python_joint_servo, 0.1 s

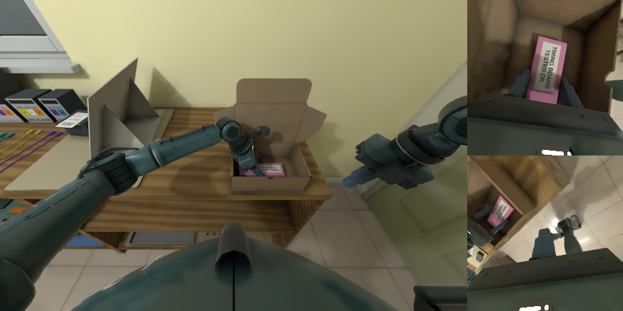R joints 94 88 -87 133 100 -78 74, 337 -287 942, 15 27 -95, -48 -82 -31, 0. L joints 65 12 -74 81 80 -65 -29, 476 -99 825, -1 -55 -83, -100 1 1, 57. Torso joints 330. Base. Head 0 45. Camera 111 0 1261, 71 0 -71, 0 -100 0
right.servo_j([1.649, 1.545, -1.513, 2.318, 1.752, -1.363, 1.299])
right.gripper.move(0.000)
left.servo_j([1.134, 0.217, -1.298, 1.411, 1.403, -1.140, -0.515])
left.gripper.move(0.057)
torso.move(0.330)
base.move(0.000, 0.000, 0.000)
head.move(0.001, 0.786)

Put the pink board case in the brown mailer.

left.servo_j([1.134, 0.220, -1.317, 1.408, 1.409, -1.121, -0.518])
left.gripper.move(0.072)
